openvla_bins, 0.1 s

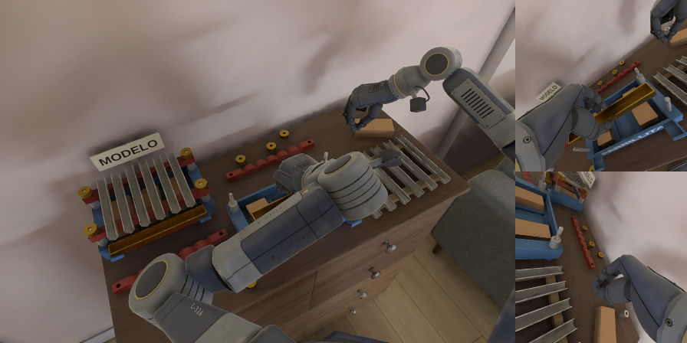R 258 -121 829, -4 60 80, -95 -27 15, 0, tips 15 42 124, 24 50 125, 6 52 125, -10 41 60, -21 40 54. L 90 44 639, 3 55 83, 45 73 -51, 20, tips 16 -28 124, 24 -63 125, 6 -64 125, -11 -43 56, -22 -42 51. Base. Camera 1588, -7 -62 -78

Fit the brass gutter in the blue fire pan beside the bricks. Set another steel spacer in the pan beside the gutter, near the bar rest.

128 128 128 128 128 128 1 128 128 128 128 128 128 128 128 128 128 128 128 128 128 128 133 142 130 128 128 128 14 128 128 128 128 128 128 128 128 128 128 128 128 128 128 128 128 128 128
